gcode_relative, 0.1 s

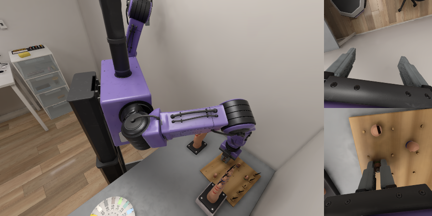R 526 -238 29, 0 0 -100, 42 -91 0, 15. L 250 500 598, 0 0 -100, 0 100 0, 94. Base. Camera 45 -566 816, 22 72 -66, 96 -28 1

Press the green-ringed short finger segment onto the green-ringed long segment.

T1 G91 G1 X-2.8 Y6.1 Z17.1 A0.0 B0.0 C0.0 S0.0
